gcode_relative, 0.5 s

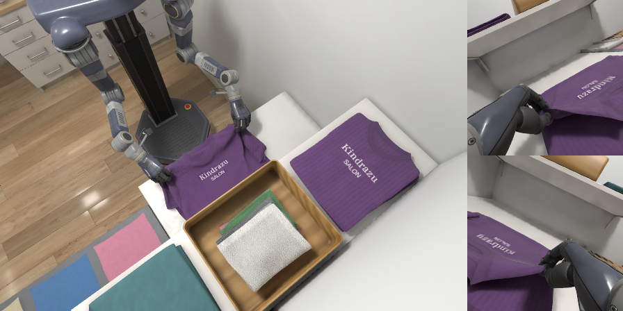R 528 -194 86, 34 28 -90, 93 7 37, 0, tips 13 56 117, 23 58 126, 3 60 127, -13 51 122, -28 52 109. L 527 184 86, 33 -29 -90, -93 7 -36, 0, tips 17 -47 121, 21 -59 126, 4 -55 124, -12 -52 122, -28 -54 110. Base. Camera 1018 -187 1286, -30 21 -93, 58 81 0

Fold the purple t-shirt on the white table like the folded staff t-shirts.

T1 G91 G1 X-41.8 Y-0.6 Z-31.4 A-3.0 B-2.4 C-1.4 S0.0
T2 G91 G1 X-42.9 Y-0.4 Z-30.8 A2.8 B-2.3 C1.1 S0.0
